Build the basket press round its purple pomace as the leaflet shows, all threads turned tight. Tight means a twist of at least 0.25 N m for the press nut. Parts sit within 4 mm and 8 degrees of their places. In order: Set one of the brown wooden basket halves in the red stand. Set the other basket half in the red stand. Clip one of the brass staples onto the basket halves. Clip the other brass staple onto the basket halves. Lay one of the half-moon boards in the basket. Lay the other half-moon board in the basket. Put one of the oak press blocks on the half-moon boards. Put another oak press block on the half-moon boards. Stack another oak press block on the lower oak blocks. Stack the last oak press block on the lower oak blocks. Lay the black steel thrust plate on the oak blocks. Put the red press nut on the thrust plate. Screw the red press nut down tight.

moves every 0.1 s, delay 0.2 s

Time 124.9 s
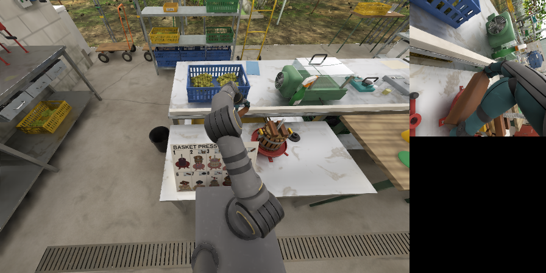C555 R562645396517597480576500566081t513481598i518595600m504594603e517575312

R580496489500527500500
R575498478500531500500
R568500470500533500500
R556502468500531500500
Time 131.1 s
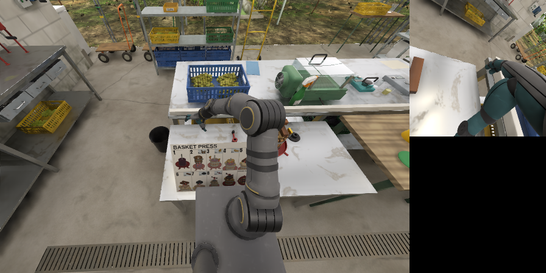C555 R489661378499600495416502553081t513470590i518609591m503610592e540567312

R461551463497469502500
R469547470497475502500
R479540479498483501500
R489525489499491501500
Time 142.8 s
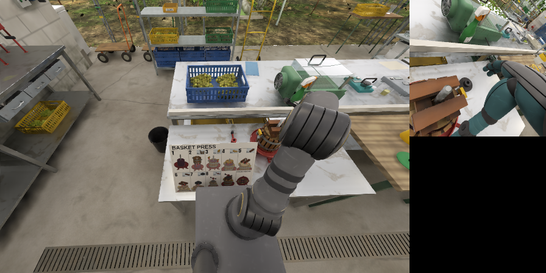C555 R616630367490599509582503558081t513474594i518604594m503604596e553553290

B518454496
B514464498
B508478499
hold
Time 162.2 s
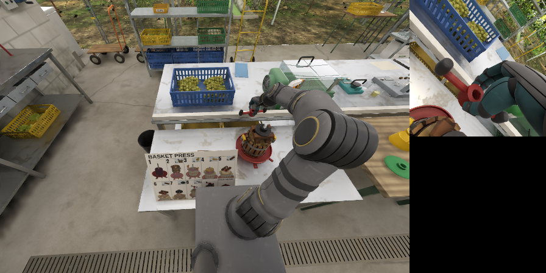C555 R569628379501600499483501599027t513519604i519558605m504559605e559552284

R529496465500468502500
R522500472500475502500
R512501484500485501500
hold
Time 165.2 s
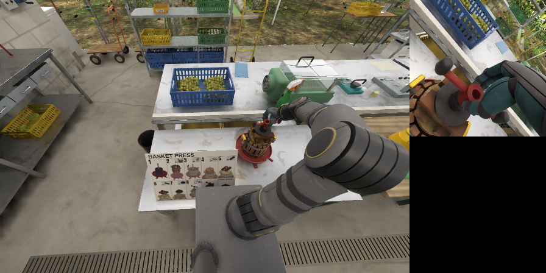C555 R582632364501600499495501600027t514519604i519558605m504558605e557549275

R500501501500539500500t502524492
R500501500500539500500
R500501501499540499500
R501501501499542499500
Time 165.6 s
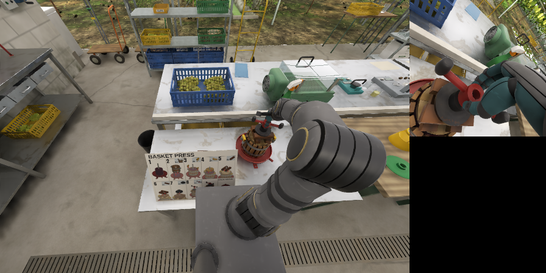C555 R582632364500600499544501590027t514519604i519558605m504559605e549548275

R501500501499545499500
R501500500500546499500
R501500500499545499500
R501501500499541499500
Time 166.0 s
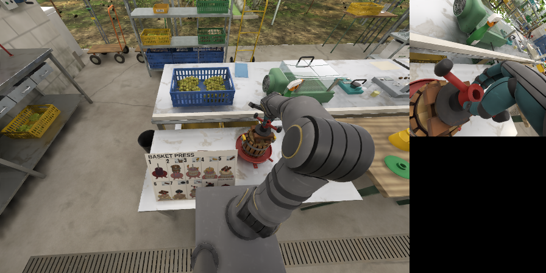C555 R582632364499600499581502558027t513519604i519558605m504559605e549549279

R501501500499538500500
R501500500500533500500
R501500500500528500500
R500500500499519500500
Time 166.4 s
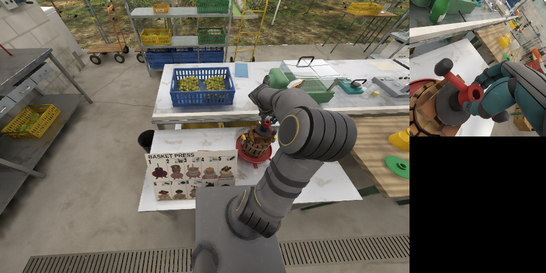C555 R583632364499600499599501511027t513519604i519558605m504559605e552552288

hold
hold
R500500500500501500500
hold
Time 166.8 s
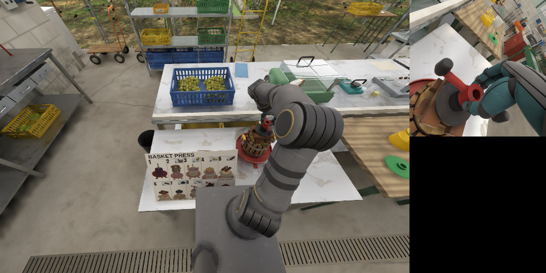C555 R583632364499600499599501485027t513519604i519558605m504559605e553555293

hold
Rt503521494i498486496m500492498
R500501500t501509498i499494499m500497499
R500501500500500499500t500499500i500501500m500501500
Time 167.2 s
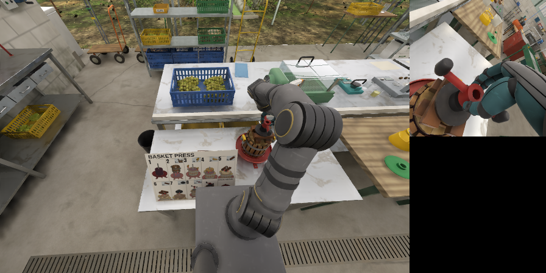C555 R583632364499600499599501484027t513519604i519558605m504559605e553555294

R500501500500500496500t500499500
R499500501499500489500t500499500i500501500m500502500
R499498503498500482500t500499500i500502500m500502500
R499495507497500475500t500496500i500505500m500504500
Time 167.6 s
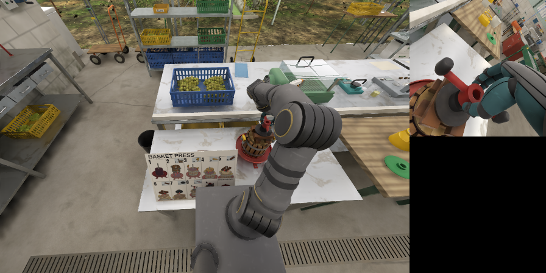C555 R583632364502600499599498484031t513517604i519560605m504560605e553555294

R501493512496500472500t500490500i500510500m500510500
R507493517497499476500t500485500i500514500m500514500
R514495519498499483500t500483500i499517500m500517500
R525497516499500491500t500483499i499515500m500518500
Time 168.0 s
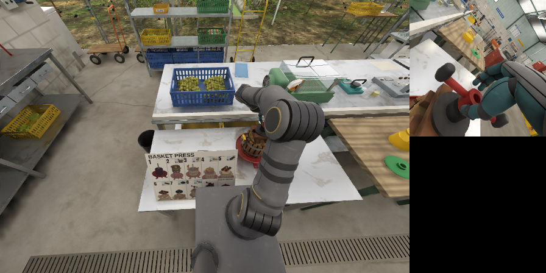C555 R584630366530595495594470485044t513511604i519567605m503567605e550557299

R533498510t500487499i499511500m500514500
R540498498i500508499
R539498484
R532499470
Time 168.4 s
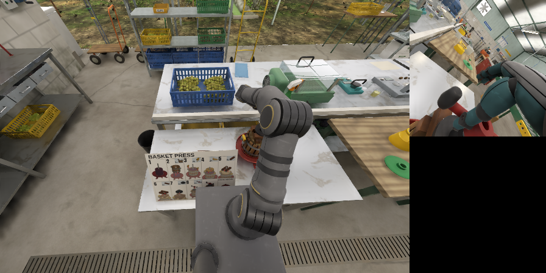C555 R592629371540591493590459485081t513490603i518586605m503587605e551562305

R520499461m500501500
R502499458t498503501
R487498461
R472499473
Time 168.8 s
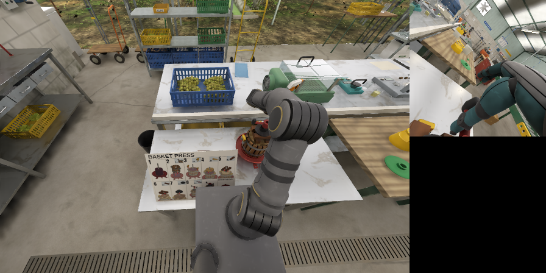C555 R602629361541591494590459485081t515488603i518589604m503589605e552558299

R464498486t497501500
R461499504t497499500
R464500519
R474500533t499496499
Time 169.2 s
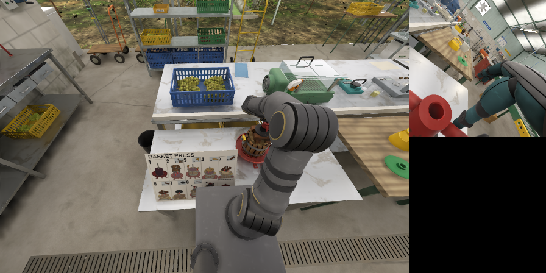C555 R593628352541591494590459485081t513493604i518589604m503590605e549553292

R487501540t500496499
R505501541t501496499
R520501537t503496499
R534500525
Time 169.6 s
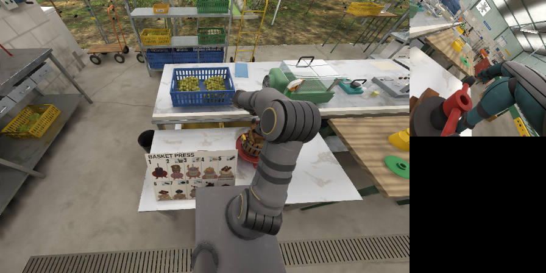C555 R585628363540591493590459485081t509491603i518589604m503590605e548556298

R541500511t504499500
R542500494t504501501
R537500479
R525500467t502504501
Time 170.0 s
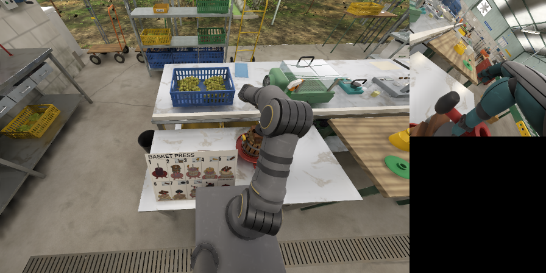C555 R596629371540591493590459485081t512486602i518589604m503590605e551562305

R511500460
R493500459t499504501
R478500464
R466500477t496502501
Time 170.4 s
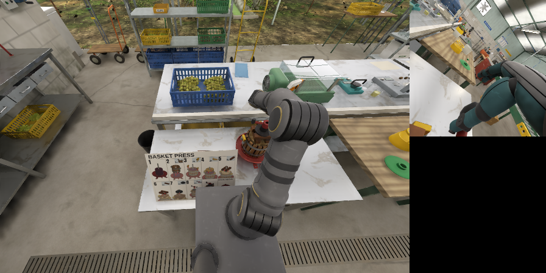C555 R603629360540591494590459485081t516489603i518589604m503590605e552557299

R460500491
R460501509t496499500
R465501523t497498499e498509518
R477501535t498496498e503515527
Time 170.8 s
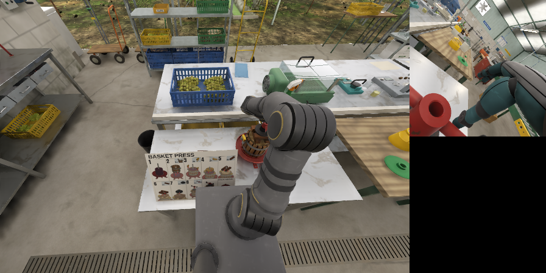C555 R592629353541591494590459485081t514493604i518589604m503590605e548553292

R492501541t500496498
R510501541t502496498
R524501535
R536500521
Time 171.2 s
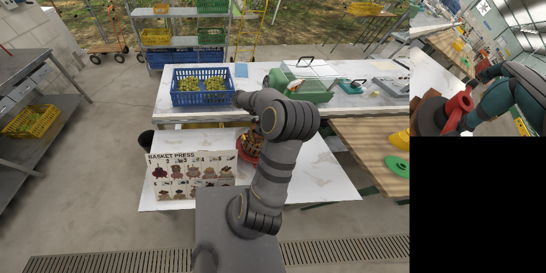C555 R585629364540591493590459485081t509491603i518589604m503590605e548557299

R542500507t503502501
R540500491t504504502
R534500480t504506503
R523500474t503507502
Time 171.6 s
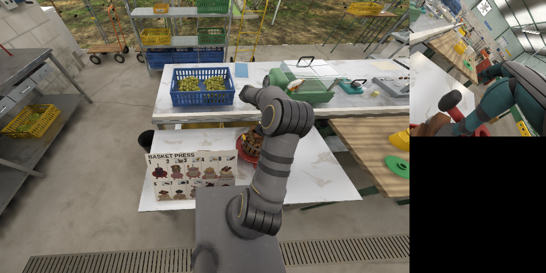C555 R597630371540591493590459485081t512488602i518589604m503590605e551562305

R513500474
R505500482t499505501
hold
Rt497501500
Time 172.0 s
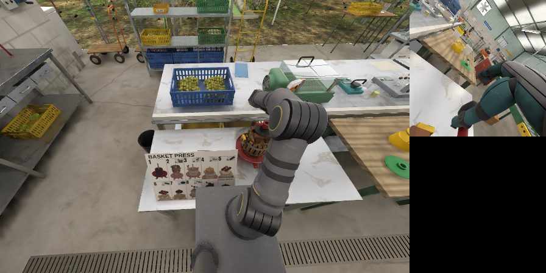C555 R604630363540591494590459485081t516494604i518589604m503590605e553558300

Rt497500499
Rt497499499
Rt497499499
hold
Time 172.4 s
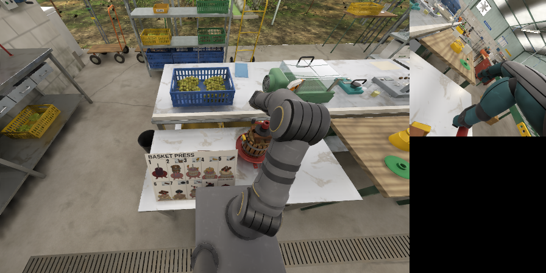C555 R604630361540591494590459485081t515496604i518589604m503590605e553557299

hold
Rt498500500
hold
R499500495
R498500489
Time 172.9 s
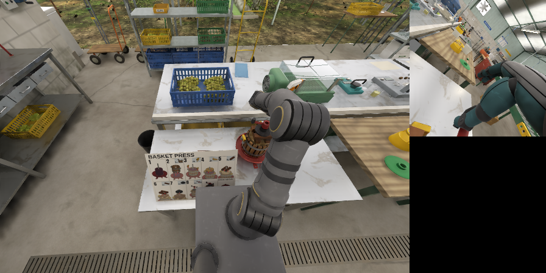C555 R604630361540591494590459485081t514495603i518589604m503590605e553557299

R492500481
R483500475
R473500477
R465500484
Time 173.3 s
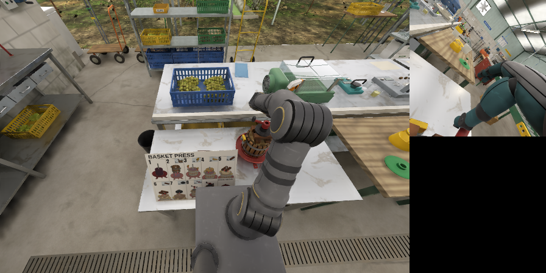C555 R603630358541591494590459485081t514495604i518589604m503590605e552556296

R462500497
R463500511
R470500523
R479501533
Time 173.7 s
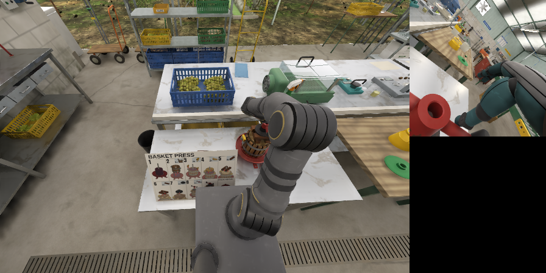C555 R593630352541591494590459485080t513497604i518589604m503590605e548553292

R493501537t501498500
R506501539t502498500e508519527
R519500534t504498500
R530500526
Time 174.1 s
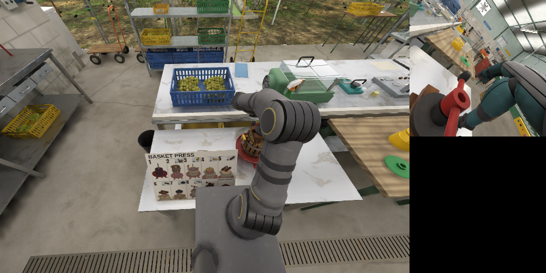C555 R585630362540591493590459485080t510497604i518589604m503590605e547557299

R536500513t504499500
R540501500t503500500
R536501486t503501500
R530500474
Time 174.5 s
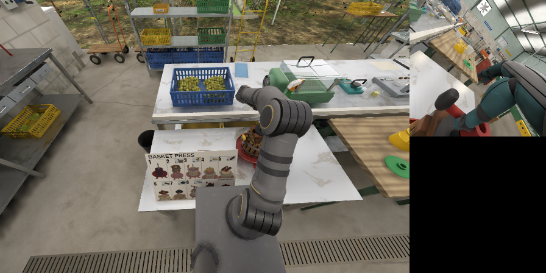C555 R593630371540591493590459485081t513493603i518589604m503590605e551562306

R518500466t500501500
R506500462t499501500
R492500464t498501500
R480500468t497502501
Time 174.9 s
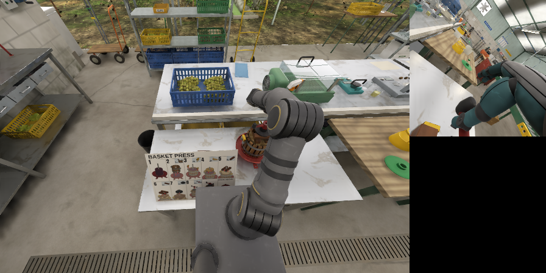C555 R603630364540591494590459485081t516493603i518589604m503590605e553559301

R469500478t496501500
R463500489
R464500501t497499500
R469501510t497499500
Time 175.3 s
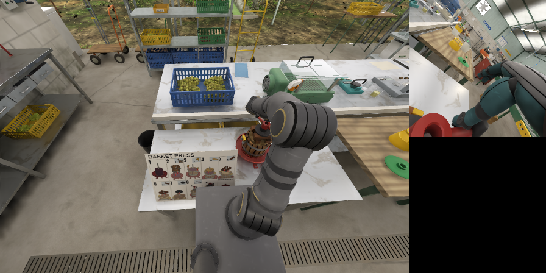C555 R598631353541591494590459485081t515496604i518589604m503590605e550554293

R476501516
R484500518
R490500518t501498499
R494500516t503496499
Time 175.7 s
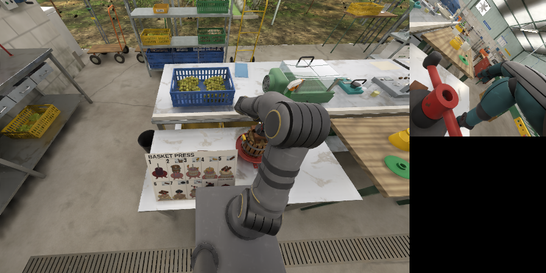C555 R587631355541591494590459485080t511497604i518589604m503590605e547554295

R496500513t505496499
Rt507495500
Rt510495500
Rt512494500
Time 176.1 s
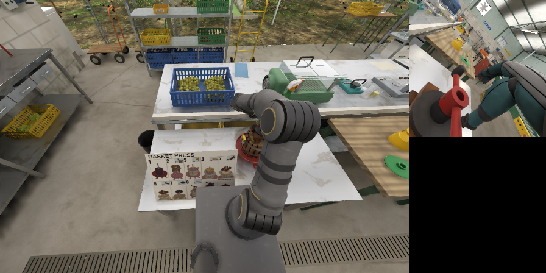C555 R584631360541591493590459486077t506500604i518589604m503590605e547556299

Rt514494500
Rt515494500
R500500505t516494500
R500500508t517494499
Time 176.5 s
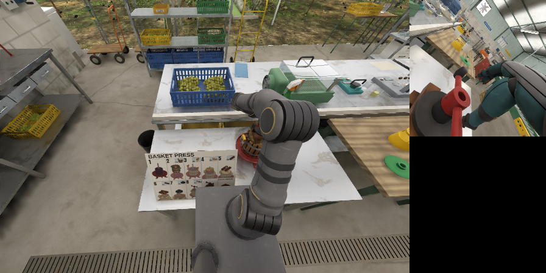C555 R584631360541591493590459486077t506500604i518589604m503590605e547557299

R500500510t518494499
R500500510t519494498
Rt520494498
hold
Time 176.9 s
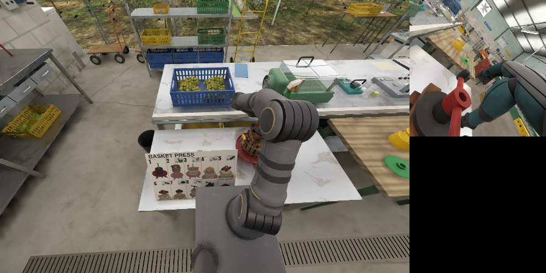C555 R584631361541591493590459486078t508499604i518589604m503590605e547557300

hold
R501490497t518495499
R502479489t520495499
R503462484502501502500t518495499
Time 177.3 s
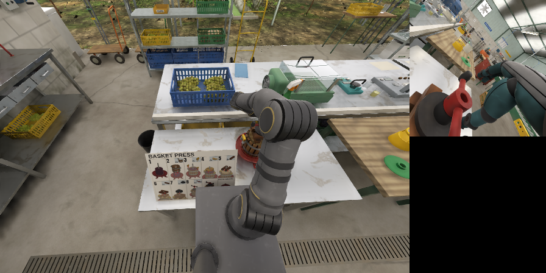C555 R584631362541591493590459487079t507498604i518589604m503590605e547557301

R503450480502502505500t509498499
R504447471502501509500t495497500
R504449462502501512500t490497500
R504458459502500513500t492497500
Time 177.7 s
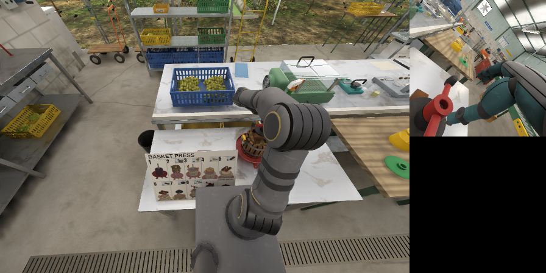C555 R585620356539592494591461486081t524493603i518589604m503590605e546552290

R503466463501500512500t495498500
R502479476501500508500t497499500
hold
hold
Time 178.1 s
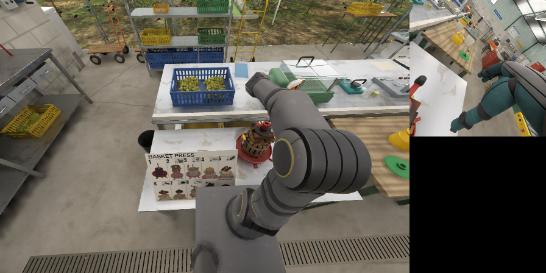C555 R585605344525597497596475485081t515490603i518589604m503590605e542547271

hold
hold
hold
hold
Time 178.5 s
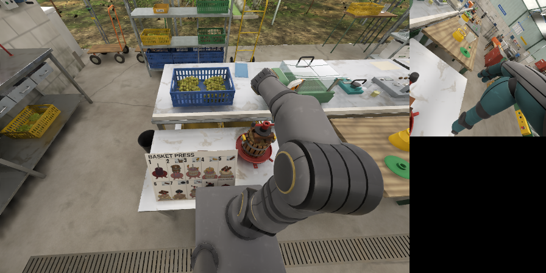C555 R585602340522598497596478485081t513490603i518589604m503590605e541547267

R502499501
hold
hold
hold
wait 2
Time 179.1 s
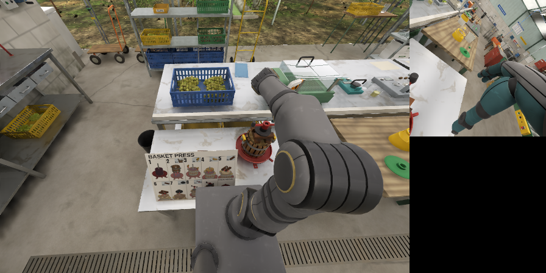C555 R586602341522598497596478485081t513490603i518589604m503590605e541547267

hold
hold
hold
hold
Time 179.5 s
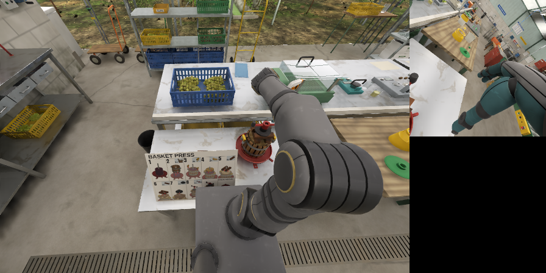C555 R586602341522598497596478485081t513490603i518589604m503590605e541547267

hold
hold
hold
hold
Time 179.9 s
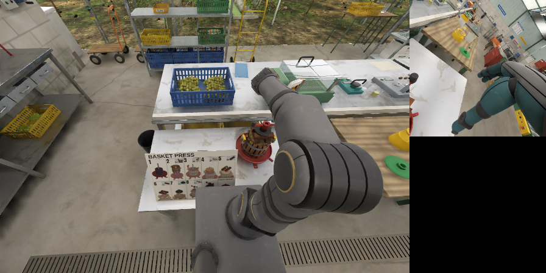C555 R586602341522598497596478485081t513490603i518589604m503590605e541547267

done
